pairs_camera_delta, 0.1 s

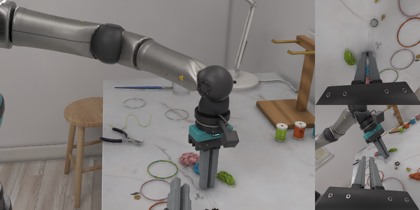R 40 147 665, 8 -43 90, 77 60 22, 9. L 106 166 808, -1 91 42, -93 15 -34, 6. Camera 510, 0 -90 -43

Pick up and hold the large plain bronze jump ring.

R: position x=+0 y=+0 z=+0 rotation rx=-0.1 ry=-0.1 rz=+0.1 grip=+1 | L: position x=-1 y=+0 z=+0 rotation rx=+0.0 ry=+0.1 rz=+0.1 grip=-2
